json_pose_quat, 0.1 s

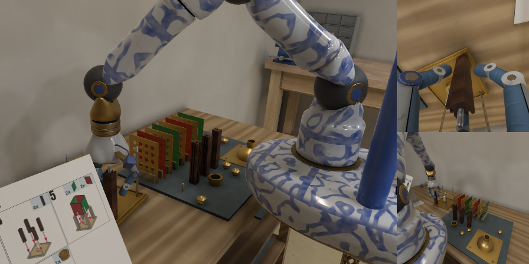R 446 327 95, 0 -2 -100, 73 69 -2, 39, tips 0 -28 146, 24 14 146, -24 14 146. Base. Camera -58 820 542, 46 -80 -39, -85 -52 6
{"arm": {"position": [0.446, 0.327, 0.095], "rotation": [0.005, 0.397, 0.918, -0.011], "gripper": 0.039, "thumb": [0.000, -0.028, 0.146], "index": [0.024, 0.014, 0.146], "middle": [-0.024, 0.014, 0.146]}, "base": [0.000, 0.000, 0.000]}

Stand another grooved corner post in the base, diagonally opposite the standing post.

{"arm": {"position": [0.446, 0.326, 0.117]}}
